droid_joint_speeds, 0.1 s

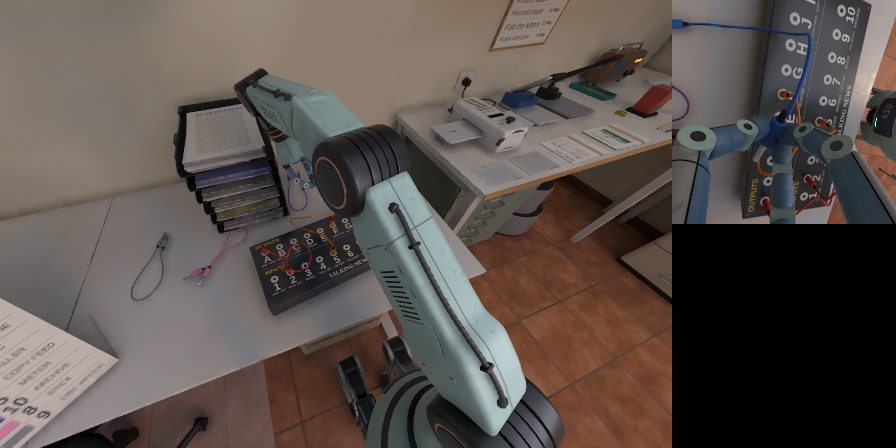R joints -16 40 48 -19 101 -154, 543 78 958, -24 -34 -91, -96 21 18, 6, tips 0 -23 145, 4 1 145, -7 2 146. Torso joints 150. Base. Camera 54 184 1394, 58 -21 -79, -34 -94 0

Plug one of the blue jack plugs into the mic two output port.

[-0.83, -0.06, 0.42, -0.89, 0.39, 0.48, 0.90, 0.000, 0.000, 0.000, 0.000, 0.000, 0.000, 0.000, 0.000, 0.000, 0.000, 0.000, 0.000, 0.00]
